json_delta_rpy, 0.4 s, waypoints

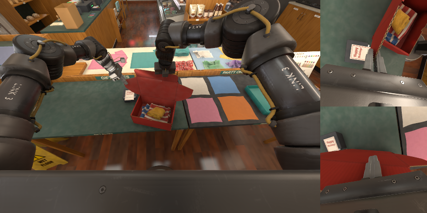R 656 -24 1125, 31 2 -95, 6 -100 0, 0. L 697 239 1054, 3 -42 -91, -100 -6 0, 5. Base. Head 0 54. Camera 121 1 1563, 58 0 -81, 0 -100 0

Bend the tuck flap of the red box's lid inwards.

{"right": {"position": {"x": 7.1, "y": 0.7, "z": 0.8}, "rotation": {"roll": 0.0, "pitch": -0.3, "yaw": 0.2}}, "left": {"position": {"x": 1.3, "y": -0.5, "z": 0.5}, "rotation": {"roll": 0.4, "pitch": 0.0, "yaw": -0.2}}, "head": {"pan": -0.1, "tilt": -0.1}}
